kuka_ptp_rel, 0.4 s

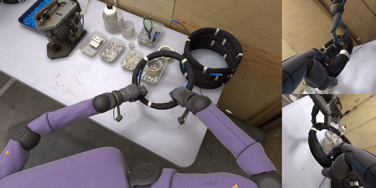R joints 55 127 -52 131 95 -31 -2, 399 -494 158, 7 -23 -97, 96 30 0, 20, tips 17 23 105, 26 58 106, 7 58 106. L joints 94 -21 -90 63 52 -23 29, 485 -346 131, 16 -51 -85, -23 82 -53, 25, tips 16 -14 106, 26 -54 106, 7 -54 106. Torso joints 181. Camera 120 -230 940, 41 -13 -90, -29 -96 1

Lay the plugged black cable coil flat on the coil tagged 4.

R: PTP_REL {A1 0.41, A2 0.06, A3 -0.66, A4 -0.02, A5 0.19, A6 0.58, A7 -0.91}
R: GRIP(5.3)
L: PTP_REL {A1 -4.76, A2 5.23, A3 3.00, A4 8.92, A5 -10.38, A6 -2.74, A7 4.67}
L: GRIP(82.4)
L: SET_thumb({thumb_x 1.0, thumb_y 21.5, thumb_z -0.7})
L: SET_index({index_x 0.0, index_y -36.3, index_z 0.4})
L: SET_middle({middle_x 0.0, middle_y -34.3, middle_z 1.4})
